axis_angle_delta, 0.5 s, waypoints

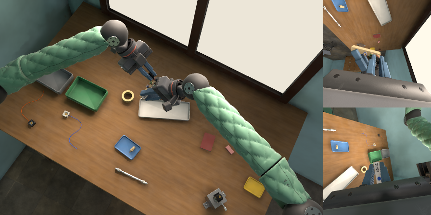R 716 -73 329, -15 77 -62, 9 64 77, 17. L 780 -68 368, -10 -64 -76, 90 -38 21, 11. Camera 242 -249 1471, 36 9 -93, 33 -94 4

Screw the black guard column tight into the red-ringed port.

right position: 0.1 0.0 -0.1; rotation: 0.47 0.61 0.64 0.3; gripper: 0.0
left position: 0.0 -0.1 0.0; rotation: -0.10 -0.64 -0.76 64.7; gripper: 0.0
